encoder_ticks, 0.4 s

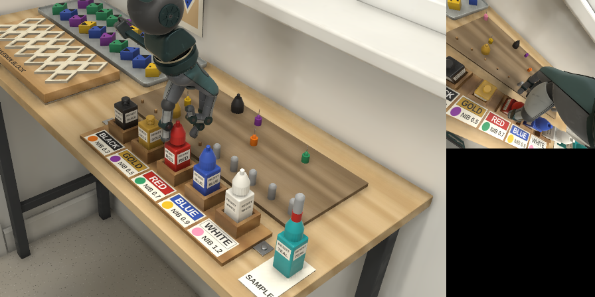R joints -3 52 103 4 0, 589 43 85, -26 -2 -96, 96 5 -26, 28, tips 12 15 125, 15 72 125, 7 44 74. Torso joints 757. Camera 208 -632 606, 46 67 -58, 84 -53 6
2014,2641,3215,2089,2045,28,12,15,125,15,72,125,7,44,74,757

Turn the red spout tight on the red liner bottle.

2031,2664,3157,2121,2047,22,17,22,125,15,72,125,7,44,73,757
